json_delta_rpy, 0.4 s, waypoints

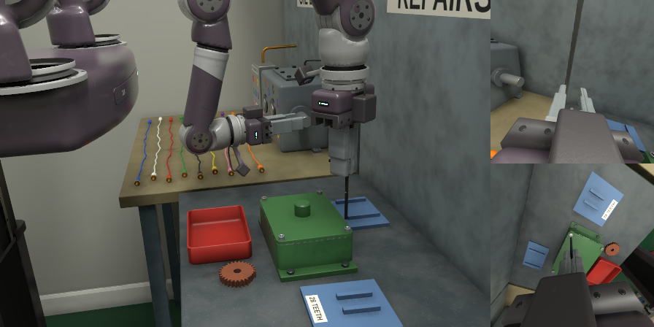R 457 -59 171, -1 0 -100, -80 -60 1, 4. L 456 271 156, 98 20 0, 20 -98 -1, 26. Base. Camera 239 -709 428, 10 93 -34, 99 -12 -6

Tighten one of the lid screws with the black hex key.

{"right": {"position": {"x": -0.8, "y": -4.1, "z": -10.4}, "rotation": {"roll": 0.0, "pitch": 0.1, "yaw": 19.7}, "grip": 0.00}, "left": {"position": {"x": 0.6, "y": 0.2, "z": -0.1}}, "base": {"forward": -0.2, "left": 0.0, "turn_left": 0.0}}
